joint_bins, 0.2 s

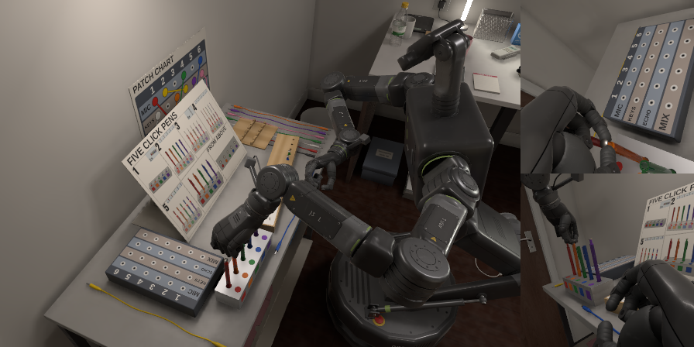R joints 80 34 -98 134 -23 -45 137, 375 112 855, 3 89 -45, 86 20 46, 4, tips 17 33 106, 18 61 108, 6 43 74, -10 40 66, -21 39 60. L joints 131 64 -106 98 70 -83 66, 577 404 935, 0 0 -100, -84 -54 0, 0, tips 17 -36 106, 19 -54 107, 7 -44 64, -10 -42 57, -22 -42 52. Torso joints 147. Base. Camera 442 915 1695, 10 -71 -70, -99 -14 0

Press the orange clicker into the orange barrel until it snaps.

128 128 128 128 128 128 128 11 128 128 128 128 128 128 128 128 128 128 128 128 128 128 128 127 128 128 129 127 129 129 0 128 131 129 128 125 129 128 128 128 128 128 128 128 128 128 128 128 128 128
